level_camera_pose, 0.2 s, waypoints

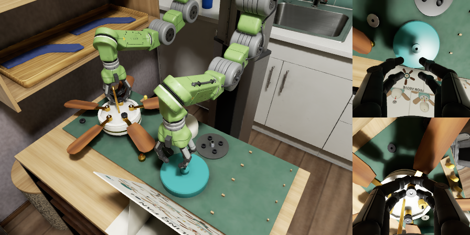R -260 678 841, 0 100 -1, 90 0 43, 0, tips 19 -6 142, 18 4 140, -18 17 146, -18 -17 146. L -20 648 495, 0 100 0, 92 0 -40, 31, tips 19 23 146, 18 -24 147, -18 -23 146, -18 24 147. Base. Camera 786, -2 69 72, 100 3 0
R435669460500600499590500543000t500500500i500500500m500500500r500500500 L495662374500600500592500460031t500500500i500500500m500500500r500500500 B500500500

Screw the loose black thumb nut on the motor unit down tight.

R437669461500600500600500493012t500489505i500513507m500498501r500501501 Lr500500499
